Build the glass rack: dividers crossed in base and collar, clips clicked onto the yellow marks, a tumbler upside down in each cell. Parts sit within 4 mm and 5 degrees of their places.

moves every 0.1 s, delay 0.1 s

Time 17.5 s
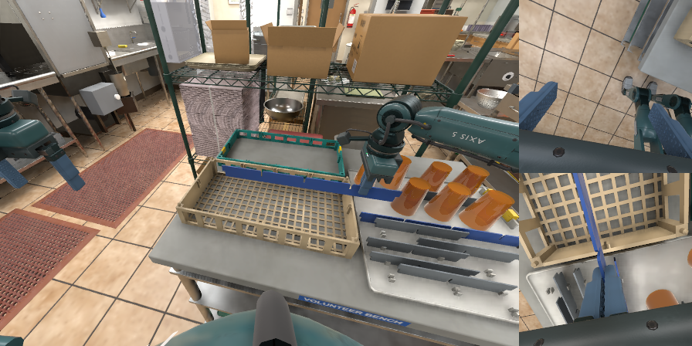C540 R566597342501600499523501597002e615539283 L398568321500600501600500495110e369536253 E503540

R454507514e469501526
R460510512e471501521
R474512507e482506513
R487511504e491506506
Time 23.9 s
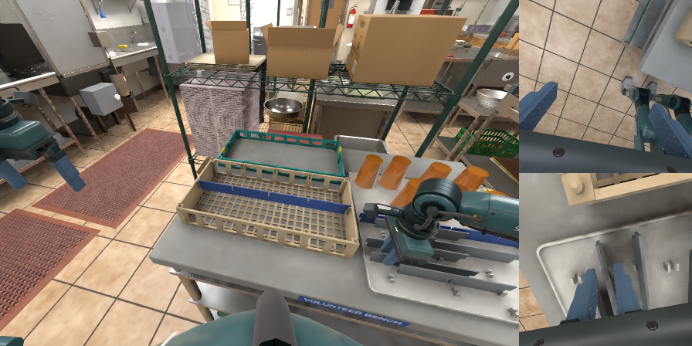C540 R581624310500600500521500598020e631547258 L398569321500600501600500495110e369536253 E503540

R500503500
hold
R500500500500500500480
hold
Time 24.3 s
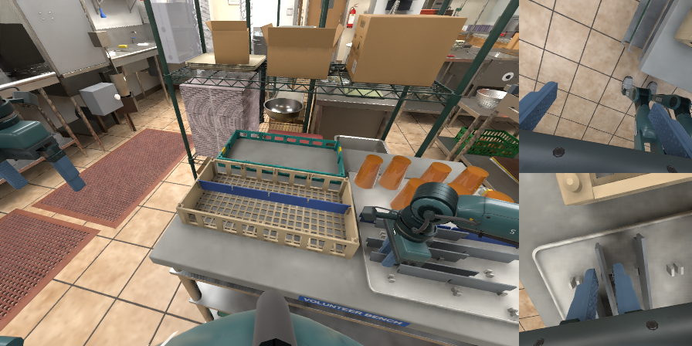C540 R581625310500600500521500598020e631548258 L398569321500600501600500495110e369536253 E503540

hold
hold
hold
hold
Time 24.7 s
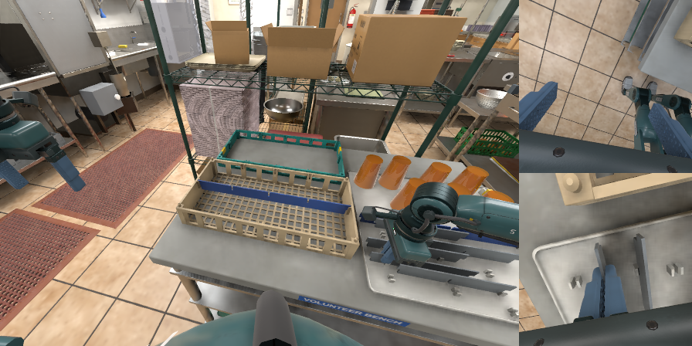C540 R581625310500600500521500598002e631548258 L398569321500600501600500495110e369536253 E503540

hold
hold
R500492500
R500482500
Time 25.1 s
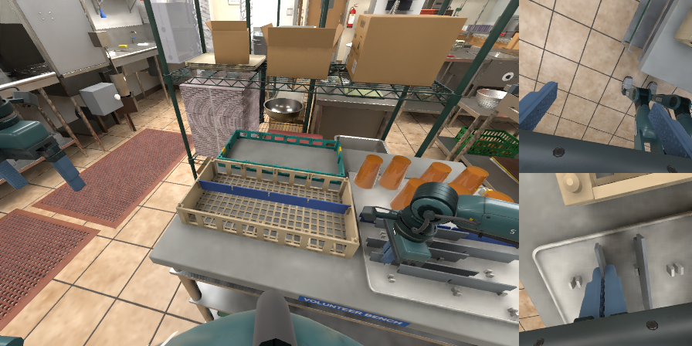C540 R581625310500600500521500598002e631548258 L398569321500600501600500495110e369536253 E503540

R499471501
R498463503e501487500
R496462506
R494467509500501500500
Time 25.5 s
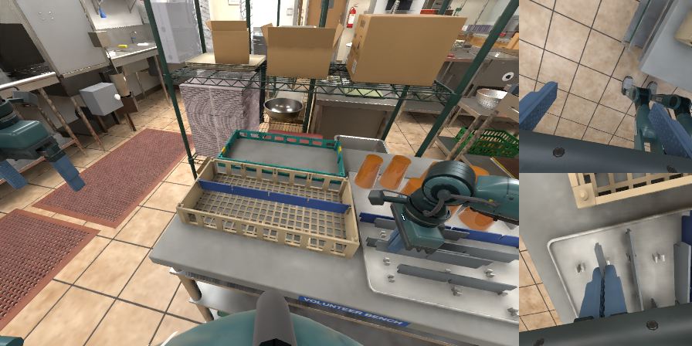C540 R580611311500600500521500598002e631544257 L398568321500600501600500495110e369536253 E503540

R494476510500505500500
R494484509500510500500
R492487512500515500500
R490487516500517500500
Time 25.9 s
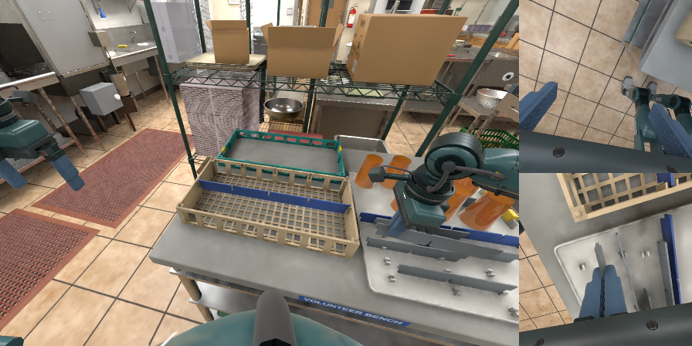C540 R577601315500600500531500595002e630541260 L398568321500600501600500495110e369536253 E503540

R488488519500518500500
R486490521500519500500
R484494524500519500500
R483497526500519500500e483495526
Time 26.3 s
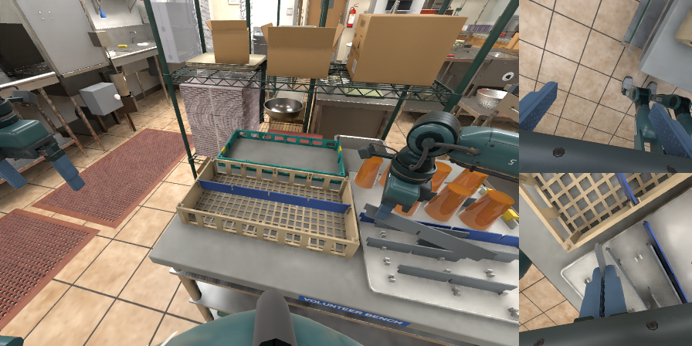C540 R572597323500600500556500583002e626540269 L398568321500600501600500495110e369536253 E503540

R483499527500519500500
R484500526501519500500
R484502525501519500500
R484502525500519500500
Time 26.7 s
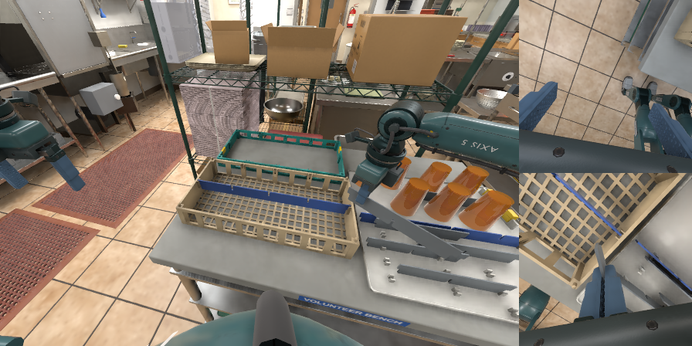C540 R564597335501600500578500563002e618539280 L398569321500600501600500495110e369536253 E503540

R484502525500519500500
R484501524500518500500
R485501522500516500500
R486501522501515500500
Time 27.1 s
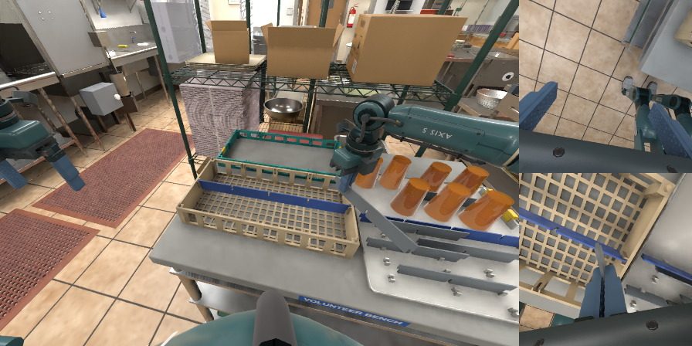C540 R557597346501600499592500539002e608539289 L398569321500600501600500495110e369536253 E503540

R484502526501515500500
R480503531500516500500
R479504531500517500500
R482505528501518500500
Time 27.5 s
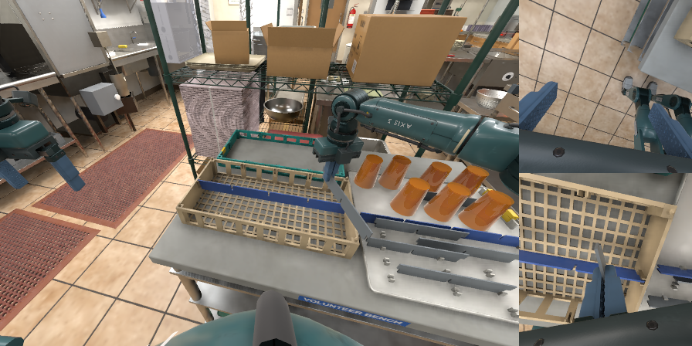C540 R550599358501600499599499516002e597540298 L398568321500600501600500495110e369536253 E503540

R485506524501519500500
R488506519500518500500
R492506513500516500500
R495506508501513500500
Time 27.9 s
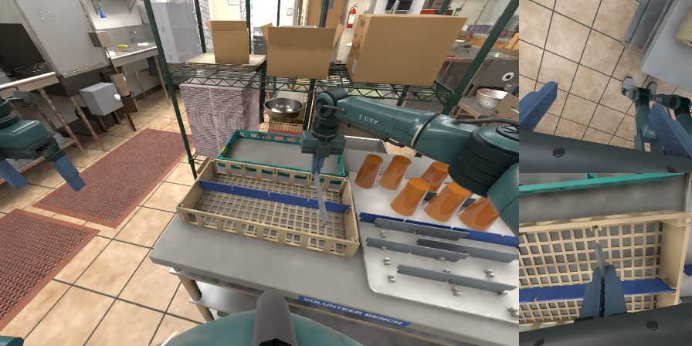C540 R544601367501600499599499488002e583542304 L398569321500600501600500495110e369536253 E503540

R497506505501508500500
R499506502500504500500
R500504501
hold
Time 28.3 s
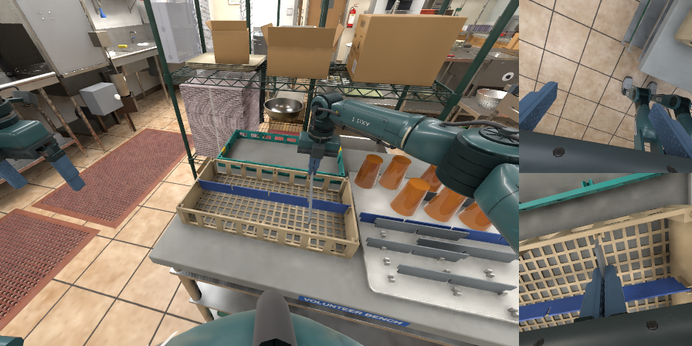C540 R542604369501600499597499477002e580543305 L398569321500600501600500495110e369536253 E503540

hold
hold
R500505500
R500510500
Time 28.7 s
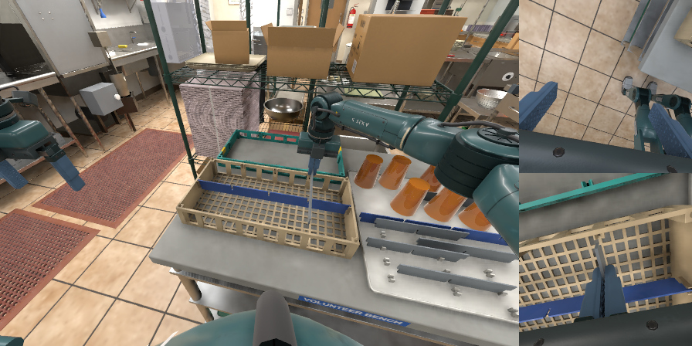C540 R542604369501600500597499477002e579543305 L398569321500600501600500495110e369536253 E503540

R499513500
R499512500
R500512500
R500511500
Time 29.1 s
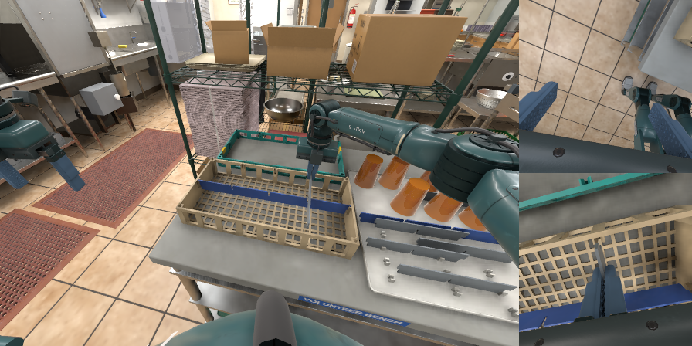C540 R542609369501600499597499477002e579546305 L398569321500600501600500495110e369536253 E503540

R500506500
hold
hold
R500500500
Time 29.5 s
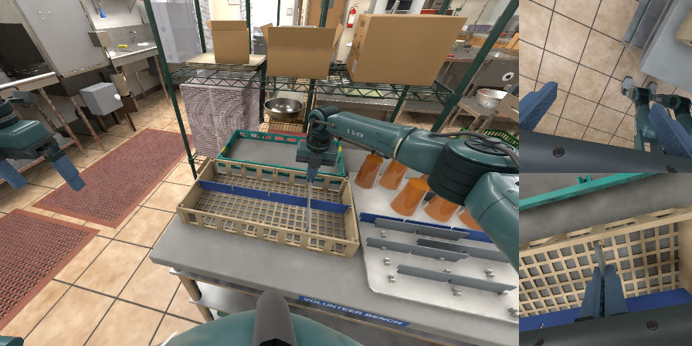C540 R542612369501600499597499477002e579547305 L398569321500600501600500495110e369536253 E503540

hold
R500501500
R500504500500500501500
R500507500
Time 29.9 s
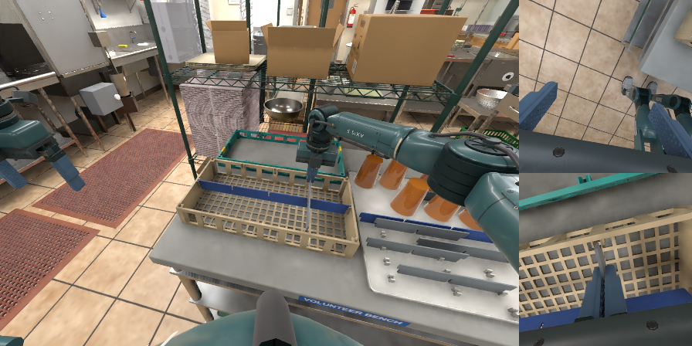C540 R542612369501600499597499477002e579547305 L398569321500600501600500495110e369536253 E503540

R501510500
R500512500
R500512500
R500510500
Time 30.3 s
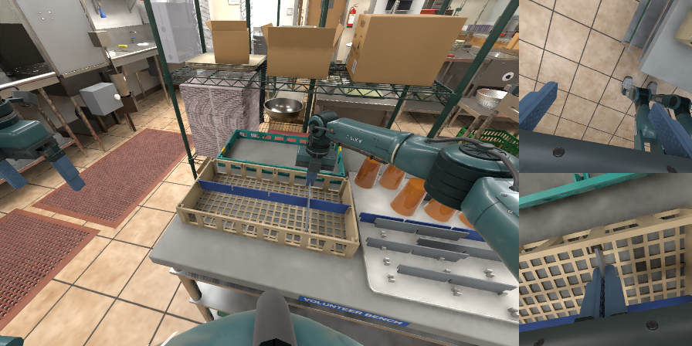C540 R542617369500600499597500477002e578549305 L398568321500600501600500495110e369536253 E503540

hold
R500502500
hold
hold
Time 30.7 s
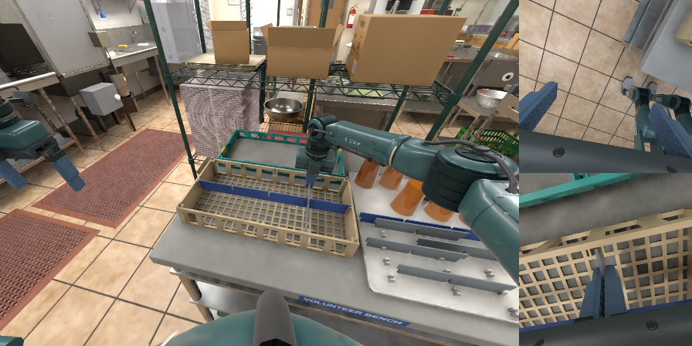C540 R542618369500600499597500477002e578550305 L398568321500600501600500495110e369536253 E503540

R500502500500500500513
hold
hold
hold
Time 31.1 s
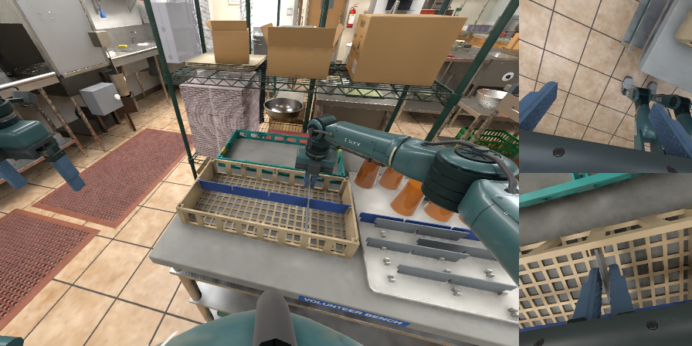C540 R542618369500600499597500477015e578551305 L398569321500600501600500495110e369536253 E503540

R500498500
R500491500
R501483500
R502473499
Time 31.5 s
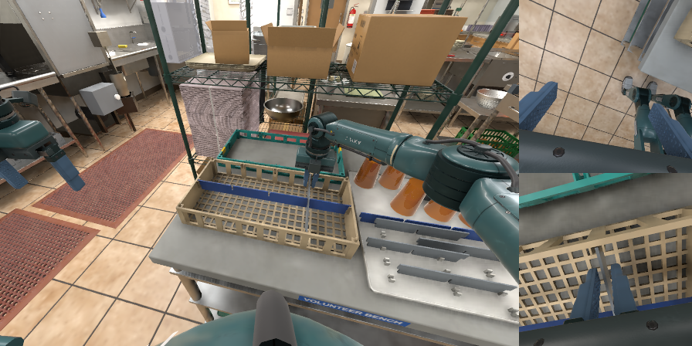C540 R542616369500600499597500477015e578550305 L398568321500600501600500495110e369536253 E503540

R504469497
R506475494500498500500
R509484492499494500500
R513489489499489500500
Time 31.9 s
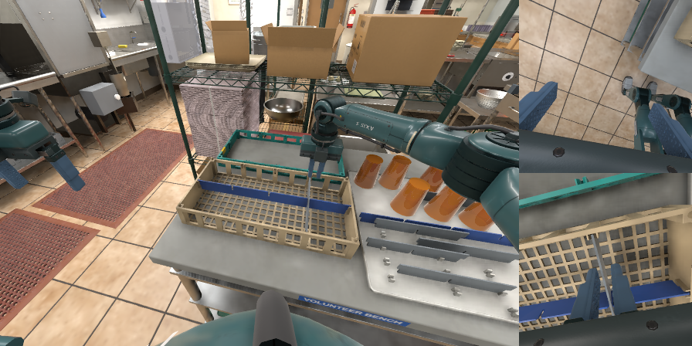C540 R545605368500600500598500480015e582544304 L398568321500600501600500495110e369536253 E503540

R518492486500486500500
R523496482500483500500
R526500479500482500500e533495484
R527502478500482500500
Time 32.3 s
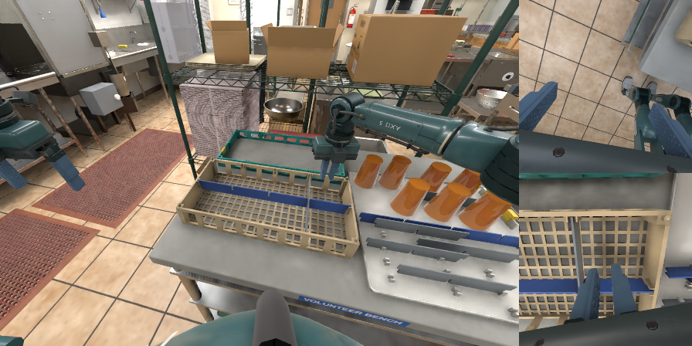C540 R553602361500600499600500503015e593542300 L398568321500600501600500495110e369536253 E503540

R527503477500482500500
R528503477500481500500
R528503478500481500500
R527503478499482500500
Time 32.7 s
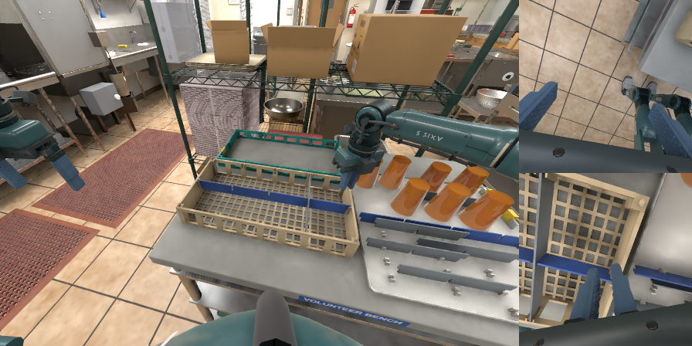C540 R565603351500600500595500530015e607541291 L398568321500600501600500495110e369536253 E503540

R526503478499482500500
R527503478500482500500
R527503478500482500500
R527503478500482499500
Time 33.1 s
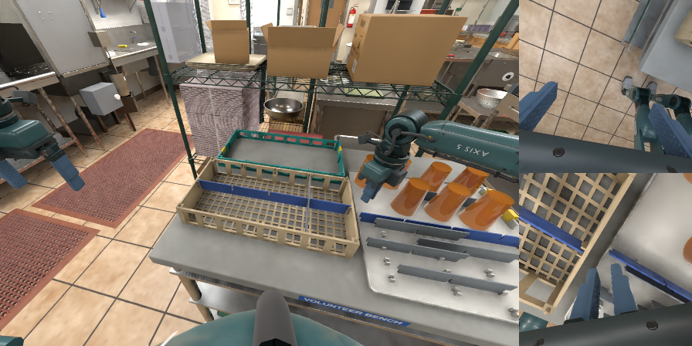C540 R577604341500600500583500555015e618542280 L398568321500600501600500495110e369536253 E503540

R527502478500481499500
R527502478499482500500
R527503478499482500500
R527503478500481500500
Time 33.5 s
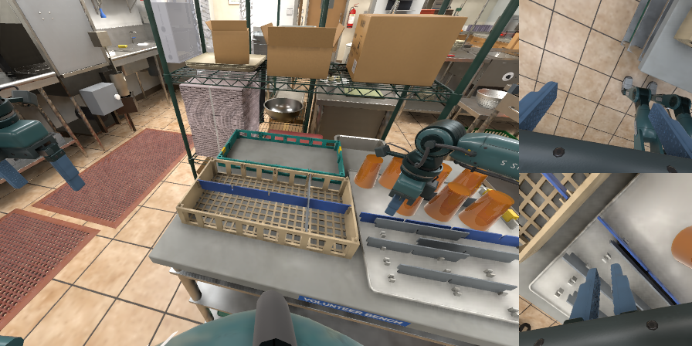C540 R589605331500600500565500576015e626542269 L398568321500600501600500495110e369536253 E503540

R526503478500482500500
R525502480500484500500
R523503481500486500500
R524505480500486499500
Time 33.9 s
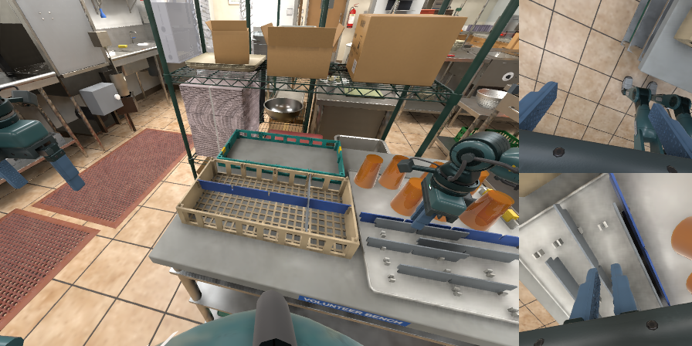C540 R600606322500600500543500590015e632542256 L398568321500600501600500495110e369536253 E503540

R523506481500486499500
R517507486499487500500
R511508491499489500500
R507510495500494500500
